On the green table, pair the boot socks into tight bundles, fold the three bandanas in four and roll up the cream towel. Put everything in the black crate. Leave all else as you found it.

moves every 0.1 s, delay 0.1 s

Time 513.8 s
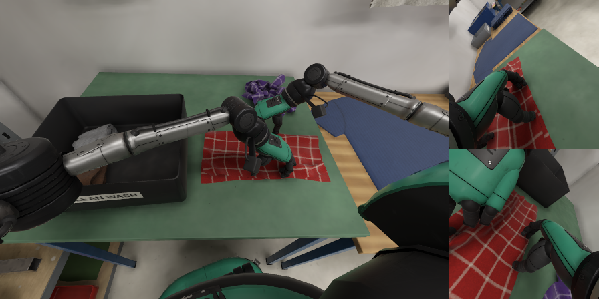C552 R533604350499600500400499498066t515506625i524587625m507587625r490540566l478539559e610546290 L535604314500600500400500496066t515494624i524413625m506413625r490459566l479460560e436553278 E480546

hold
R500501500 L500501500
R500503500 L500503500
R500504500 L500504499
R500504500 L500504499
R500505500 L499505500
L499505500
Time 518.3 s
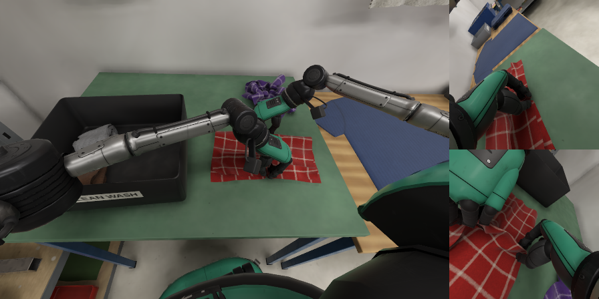C552 R533605350499600500400499498008t515526624i523547625m506551625r490540566l478539559e610546290 L535604314500600500400500496003t514467625i524449626m507448626r490459566l479460560e436554278 E480546

R500505500t501516496i499496498m499494497r500500497l501501497 L499505500t502487496i498503498m499505497r500500497l500500498
Rr500500497 Lt502483495i498504498m499507497
R500504500r500500497l501500497 Lr500500497l501500497
Rm500495498r500500497l500500498 Lr500500497
Rt501514496r500500497l500500498 Lm500507497l501499498
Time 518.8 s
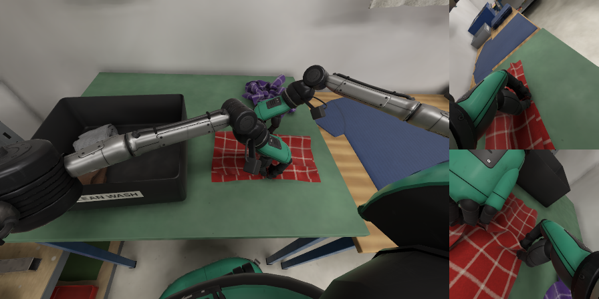C552 R533605351500600500400500498001t515531624i523546624m505548624r490540561l479540556e610547290 L535605314500600500400500496000t514465624i524450625m506449625r490459563l479460558e436554278 E480546

Rl500500498 Lr500500497l500500498
R500505500i499496499r500501498l500501498 Lr500500497l500500498
Rm499495498l500501498 Ll500500498
Rr499501498 Lr499499497l500499498
Rr499501499l500501499 Ll500499498
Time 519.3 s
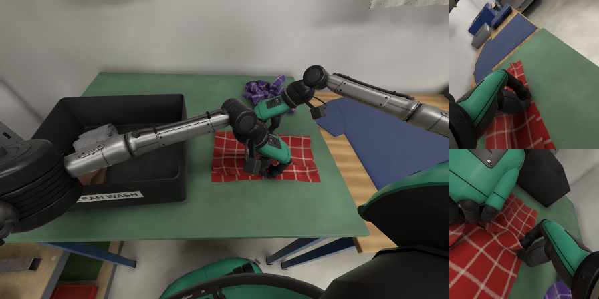C552 R533605351500600501400500498001t516531624i523547625m506547624r491541558l479541552e610547290 L535605314500600500400500496000t514465624i524450625m506449625r491459559l479460554e436554278 E480546

Rr499501499l500501499 Ll500499498
R500504500r500501499 Lr500499498l500499498
Rr500502499
R500505500 Lr500499499
Lr500499500
hold
hold
hold
R500504500
hold
hold
R500505500
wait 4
R500504500
hold
hold
R500505500
hold
